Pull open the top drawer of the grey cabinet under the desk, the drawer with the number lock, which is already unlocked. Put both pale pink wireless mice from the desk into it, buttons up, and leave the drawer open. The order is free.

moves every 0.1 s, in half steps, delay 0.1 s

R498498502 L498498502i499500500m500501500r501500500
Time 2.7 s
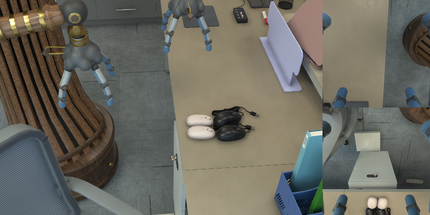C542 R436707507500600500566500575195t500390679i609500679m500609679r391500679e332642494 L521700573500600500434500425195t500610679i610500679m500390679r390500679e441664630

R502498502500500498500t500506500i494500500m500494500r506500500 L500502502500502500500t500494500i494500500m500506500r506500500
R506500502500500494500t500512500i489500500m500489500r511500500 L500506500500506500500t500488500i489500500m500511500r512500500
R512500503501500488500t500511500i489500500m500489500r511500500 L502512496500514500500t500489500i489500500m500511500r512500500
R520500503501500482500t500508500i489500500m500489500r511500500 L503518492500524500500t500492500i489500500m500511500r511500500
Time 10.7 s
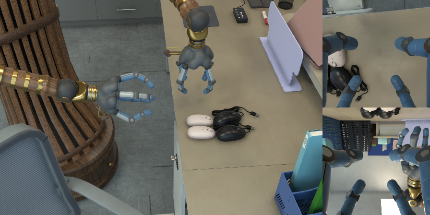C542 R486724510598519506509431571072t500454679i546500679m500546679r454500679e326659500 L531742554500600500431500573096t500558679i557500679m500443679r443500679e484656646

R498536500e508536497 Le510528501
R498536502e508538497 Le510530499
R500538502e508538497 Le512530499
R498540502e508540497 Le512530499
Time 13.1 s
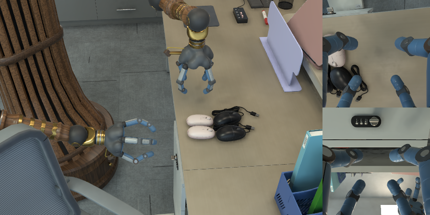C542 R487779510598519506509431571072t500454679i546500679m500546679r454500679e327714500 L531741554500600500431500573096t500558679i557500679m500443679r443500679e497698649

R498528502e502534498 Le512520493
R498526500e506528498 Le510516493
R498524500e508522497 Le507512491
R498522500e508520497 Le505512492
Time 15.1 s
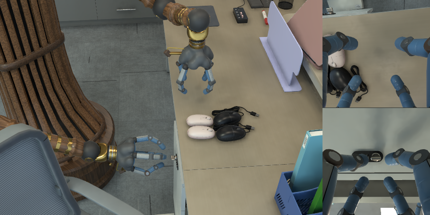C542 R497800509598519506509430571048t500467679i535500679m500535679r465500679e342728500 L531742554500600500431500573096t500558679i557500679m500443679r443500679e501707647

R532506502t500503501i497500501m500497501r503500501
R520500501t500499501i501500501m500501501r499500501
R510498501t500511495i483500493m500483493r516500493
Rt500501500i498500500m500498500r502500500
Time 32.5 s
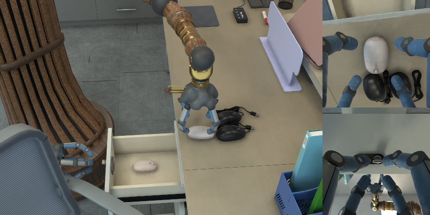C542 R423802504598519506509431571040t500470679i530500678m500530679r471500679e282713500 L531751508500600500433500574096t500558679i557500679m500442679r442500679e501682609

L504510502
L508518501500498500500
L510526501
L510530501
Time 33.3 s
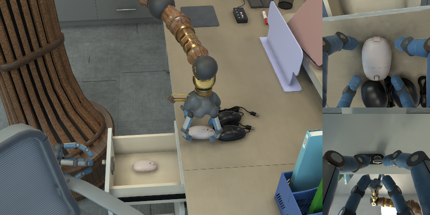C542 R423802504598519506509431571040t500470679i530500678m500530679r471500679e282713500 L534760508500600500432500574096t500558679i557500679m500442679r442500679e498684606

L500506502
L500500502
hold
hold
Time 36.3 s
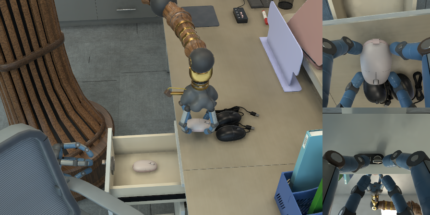C542 R423802504598519506509431571040t500470679i530500678m500530679r471500679e282713500 L531752508500600500432500574072t500546678i546500678m501454678r455501678e500682608

hold
hold
L488498501
L472498496500498500500
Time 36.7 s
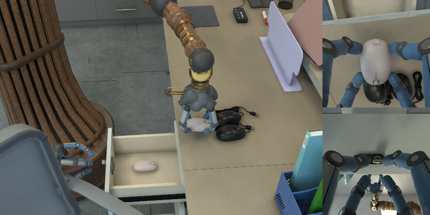C542 R423802504598519506509431571040t500470679i530500678m500530679r471500679e282713500 L530752507500600500432500574072t500546678i546500678m501454678r455501678e500682608

L445498486500496500500
L422498479500494500500i488503496r511496497e485510485
L408498474500494500500e483510481
L404498472500494500500
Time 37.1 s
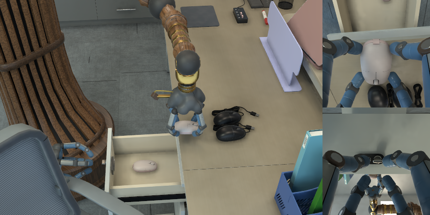C542 R423802504598519506509431571040t500470679i530500678m500530679r471500679e282713500 L517752504500600500430500571072t500546678i546500678m501454678r455501678e498684607

L402502474500494502500
L408506476500494502500
L418518477500496500500
L429530481500496500500
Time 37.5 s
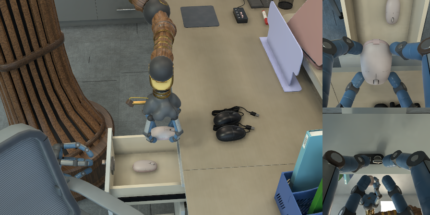C542 R423802504598519506509431571040t500470679i530500678m500530679r471500679e282713500 L496753497500600500427500568072t500546678i546500678m501454678r455501678e493688602

L441546486e473520482
L453558489498498502500e475522486
L466568494i488504496m497513496e473528490
L474582498e469530490
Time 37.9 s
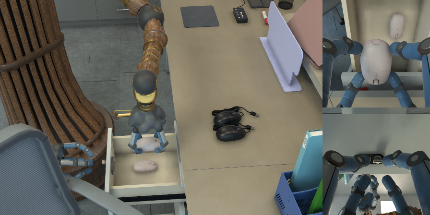C542 R423802504598519506509431571040t500470679i530500678m500530679r471500679e282713500 L484764494500600500425500566072t500546678i546500678m501454678r455501678e487693598

L484592499e469532490
L492598501e467532490
L494602502e465530488
L492602505e461528485
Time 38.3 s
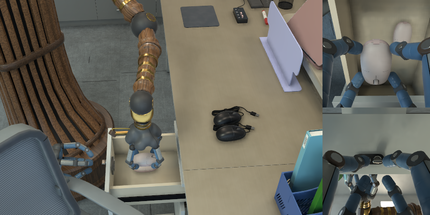C542 R423802504598519506509431571040t500470679i530500678m500530679r471500679e282713500 L481786493499600501425499566072t500546678i546500678m501454678r455501678e481700596

L492600503e457526481
L494598502e454522475
L496582502e456514475
L496564502e460510477
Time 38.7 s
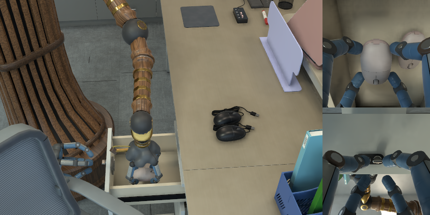C542 R423802504598519506509431571040t500470679i530500678m500530679r471500679e282713500 L479809493499600501425499566072t500546678i546500678m501454678r455501678e471705592

L498544502i488505496m496513496r511495496e468504478
L500530502e477502482
L500516502
L500506502
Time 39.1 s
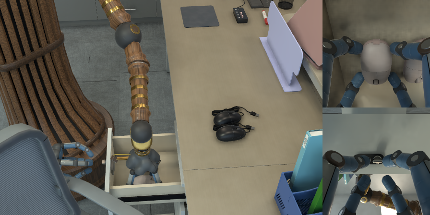C542 R423802504598519506509431571040t500470679i530500678m500530679r471500679e282713500 L479818493499600500425499566072t500546678i546500678m501454678r455501678e465707588

L500500502
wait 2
Lt500493498i491503497m496510497r508497498
Lt500498499i497501499m499503499r503499499
Lt500501500i501500500m500499500r499500500
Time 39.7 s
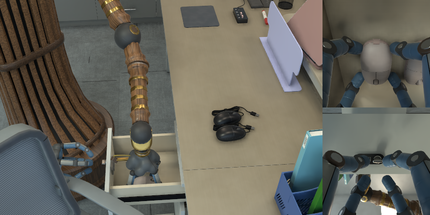C542 R423802504598519506509431571040t500470679i530500678m500530679r471500679e282713500 L479819493500600500425500566072t500546678i546500678m501454678r455501678e464707588

Lt500501500i501500500m500499500r499500500
Lt500502500i502501500m500499500r498500500
Lt500502500i502501500m499498500r498499500
Lt500506500i506501500m499494500r494499500
L500498502t500509500i509500500m499490500r490499500
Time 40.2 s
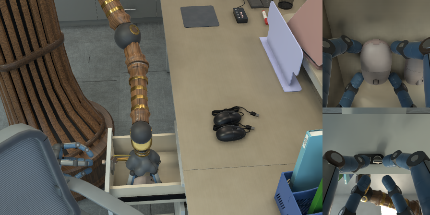C542 R423802504598519506509431571040t500470679i530500678m500530679r471500679e282713500 L479819493500600500425500566078t500549678i549500678m501451679r452501678e464707588

hold
hold
Lr498500500
L500490504
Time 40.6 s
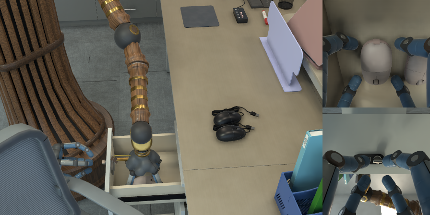C542 R423802504598519506509431571040t500470679i530500678m500530679r471500679e282713500 L479819493500600500425500566095t500557678i557500678m500442679r443500678e464707588

L498482504
L498466504
L500450502
L500432502
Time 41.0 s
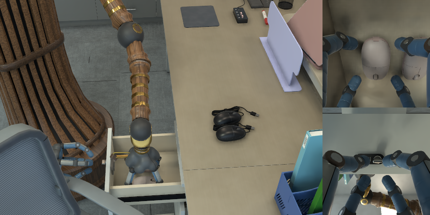C542 R423802504598519506509431571040t500470679i530500678m500530679r471500679e282713500 L479814493500600500425500566096t500557678i557500678m500442679r443500678e467707590

L498418502
L500410502e535476510
L500406502e534470506
L500404502502500500500
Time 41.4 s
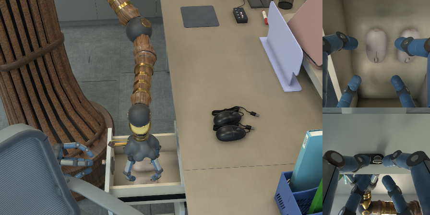C542 R423802504598519506509431571040t500470679i530500678m500530679r471500679e282713500 L479796493500600499425501566096t500557678i557500678m500442679r443500678e475705596

L500404502
L500408502
L500418502
L500440502e513474491
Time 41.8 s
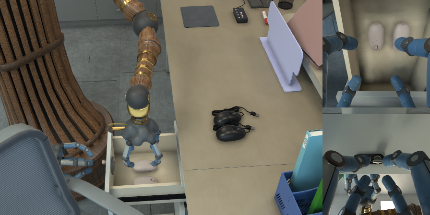C542 R423802504598519506509431571040t500470679i530500678m500530679r471500679e282713500 L479776493501600499425501566096t500557678i557500678m500442679r443500678e482700598

L498464502e507480491
L500484502
L500494502
hold
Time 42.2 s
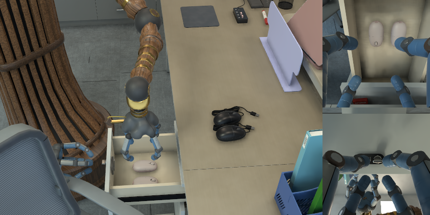C542 R423802504598519506509431571040t500470679i530500678m500530679r471500679e282713500 L479769493500600500425500566096t500557678i557500678m500442679r443500678e484697598

hold
hold
hold
hold
